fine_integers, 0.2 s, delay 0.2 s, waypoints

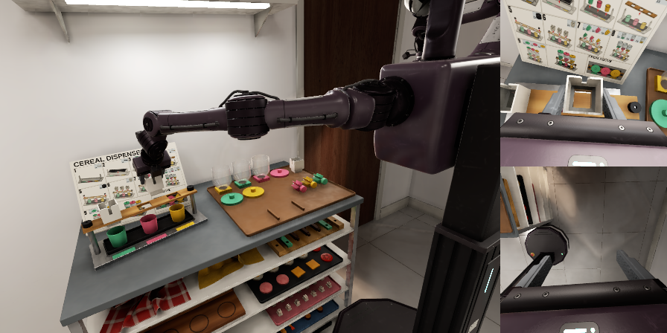R 361 -467 1211, 0 0 -100, 7 -100 0, 110. L 559 722 1016, 64 10 -76, 16 -99 0, 55. Base. Camera -355 761 1355, 84 -40 -36, -46 -89 -8
36130,-46721,121089,31390,1060,13,11000,55880,72229,101649,-28914,-2368,-10576,5527,0,0,0

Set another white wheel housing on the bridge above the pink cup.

36107,-46823,121027,31380,1036,-18,11000,54468,77017,99097,-28871,-2452,-10532,4926,2,50,2
